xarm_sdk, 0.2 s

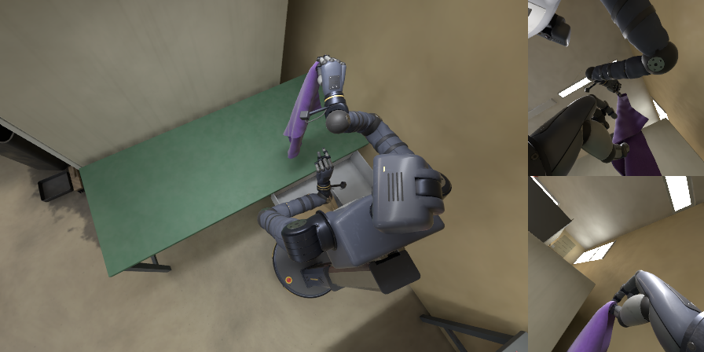R 563 -38 1592, 92 -21 -34, 33 -8 94, 0, tips 16 41 123, 17 51 124, 6 45 63, -10 43 56, -22 42 51. L 399 -60 1231, 96 -5 26, 26 -1 -96, 33, tips 14 -14 125, 15 -80 126, 6 -44 74, -10 -40 66, -21 -39 60. Base. Camera 23 376 2183, 35 -15 -92, -36 -93 1
right.set_servo_cartesian([563.2, -38.0, 1591.8, 109.9, -0.3, 77.2])
right.set_gripper_position(0)
right.move_thumb(15.5, 41.3, 123.0)
right.move_index(17.1, 50.9, 124.0)
right.move_middle(6.3, 44.7, 62.9)
right.move_ring(-10.1, 43.2, 55.8)
right.move_little(-21.9, 41.7, 51.1)
left.set_servo_cartesian([398.7, -59.6, 1230.9, -74.7, 0.2, -92.9])
left.set_gripper_position(290)
left.move_thumb(14.5, -14.1, 124.6)
left.move_index(14.8, -80.0, 125.8)
left.move_middle(6.1, -43.7, 74.1)
left.move_ring(-10.0, -39.9, 65.9)
left.move_little(-20.9, -39.4, 59.6)
base.move(0.0, 0.0, 0.0)

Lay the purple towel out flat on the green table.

right.set_servo_cartesian([563.2, -38.1, 1592.0, 109.9, -0.4, 77.2])
right.move_thumb(21.5, 78.7, 100.6)
right.move_index(25.1, 15.0, 99.3)
right.move_middle(6.2, 44.4, 63.0)
right.move_ring(-10.2, 43.5, 55.6)
right.move_little(-21.4, 41.3, 51.6)
left.set_servo_cartesian([406.8, -63.6, 1235.3, -72.7, 0.2, -91.4])
left.move_thumb(14.6, -14.2, 124.6)
left.move_index(14.8, -80.2, 125.8)
left.move_middle(6.1, -43.6, 74.1)
left.move_ring(-10.1, -40.3, 65.6)
left.move_little(-20.6, -39.4, 59.7)
base.move(0.1, 0.0, 0.0)
